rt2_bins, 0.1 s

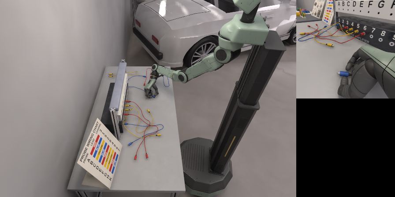R 546 -156 819, -39 37 -85, 69 72 0, 12, tips 22 34 129, 23 79 131, 8 52 89, -13 49 79. Base. Camera 274 1068 1977, 19 -71 -68, -97 -24 -1

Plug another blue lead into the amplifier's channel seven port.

0 128 128 128 128 128 128 227 128 128 128 128 127 128 128 128 128 128 128 128 128 128 128
